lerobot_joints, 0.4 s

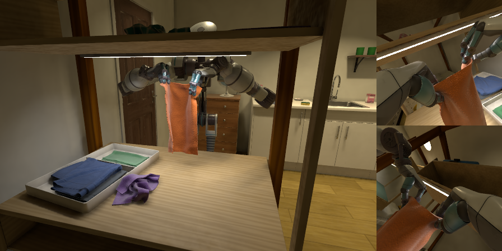R joints 69 47 -54 109 50 -18 11, 767 -40 1303, 66 49 -57, 29 54 79, 0, tips 20 46 154, 31 62 155, 6 61 155. L joints 63 41 -40 113 40 -66 44, 756 103 1250, 36 -30 -88, -89 17 -42, 0, tips 21 -48 154, 28 -66 155, 7 -62 155. Torso joints 559. Base. Camera 1846 365 1383, -93 -25 -27, -26 97 0
{"right_j1.pos": 68.8, "right_j2.pos": 47.3, "right_j3.pos": -54.2, "right_j4.pos": 109.3, "right_j5.pos": 50.1, "right_j6.pos": -18.2, "right_j7.pos": 10.9, "right_grip.pos": 0, "right_thumb_x.pos": 20.2, "right_thumb_y.pos": 46.0, "right_thumb_z.pos": 153.8, "right_index_x.pos": 30.7, "right_index_y.pos": 61.9, "right_index_z.pos": 154.8, "right_middle_x.pos": 5.8, "right_middle_y.pos": 60.6, "right_middle_z.pos": 154.6, "left_j1.pos": 63.5, "left_j2.pos": 40.9, "left_j3.pos": -40.5, "left_j4.pos": 113.3, "left_j5.pos": 40.1, "left_j6.pos": -65.8, "left_j7.pos": 44.0, "left_grip.pos": 0, "left_thumb_x.pos": 20.8, "left_thumb_y.pos": -47.9, "left_thumb_z.pos": 153.8, "left_index_x.pos": 27.7, "left_index_y.pos": -66.1, "left_index_z.pos": 155.1, "left_middle_x.pos": 7.4, "left_middle_y.pos": -62.0, "left_middle_z.pos": 155.1, "t1.pos": 559.2, "forward.pos": 0.0, "left.pos": 0.0, "turn_left.pos": 0.0}

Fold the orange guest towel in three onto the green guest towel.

{"right_j1.pos": 69.3, "right_j2.pos": 49.0, "right_j3.pos": -55.8, "right_j4.pos": 109.3, "right_j5.pos": 52.9, "right_j6.pos": -15.6, "right_j7.pos": 9.9, "right_grip.pos": 0, "right_thumb_x.pos": 24.9, "right_thumb_y.pos": 81.2, "right_thumb_z.pos": 138.6, "right_index_x.pos": 28.0, "right_index_y.pos": 38.7, "right_index_z.pos": 143.5, "right_middle_x.pos": 6.9, "right_middle_y.pos": 49.9, "right_middle_z.pos": 148.4, "left_j1.pos": 67.6, "left_j2.pos": 42.8, "left_j3.pos": -43.6, "left_j4.pos": 111.8, "left_j5.pos": 44.9, "left_j6.pos": -62.5, "left_j7.pos": 29.0, "left_grip.pos": 0, "left_thumb_x.pos": 25.6, "left_thumb_y.pos": -84.2, "left_thumb_z.pos": 137.4, "left_index_x.pos": 29.1, "left_index_y.pos": -43.1, "left_index_z.pos": 144.3, "left_middle_x.pos": 6.5, "left_middle_y.pos": -49.2, "left_middle_z.pos": 148.3, "t1.pos": 559.1, "forward.pos": 0.0, "left.pos": 0.0, "turn_left.pos": 0.0}
